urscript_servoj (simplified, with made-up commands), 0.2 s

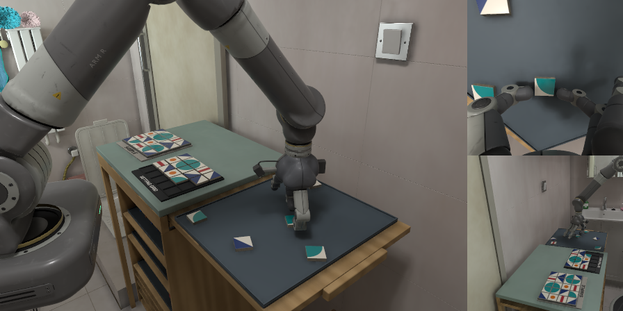R joints -2 37 10 102 -19 47 -75, 605 100 852, 1 3 -100, 22 97 3, 41, tips 0 -34 158, 30 125 157, 0 31 160, -30 123 158. Torso joints 725. Base. Camera 285 -550 1341, 23 88 -41, 96 -27 -3
servoj([-0.0334, 0.6442, 0.1723, 1.7845, -0.3324, 0.8279, -1.3047])
rq_move(186)
set_thumb([0.000, -0.034, 0.158])
set_index([0.030, 0.125, 0.157])
set_middle([0.000, 0.031, 0.160])
set_ring([-0.030, 0.123, 0.158])
set_torso([0.725])
set_base([0.000, 0.000, 0.0000])

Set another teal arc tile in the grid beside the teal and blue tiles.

servoj([-0.0341, 0.6510, 0.1716, 1.7845, -0.3317, 0.8198, -1.3015])
set_index([0.030, 0.124, 0.156])
set_ring([-0.030, 0.125, 0.157])
set_base([0.000, 0.000, -0.0001])
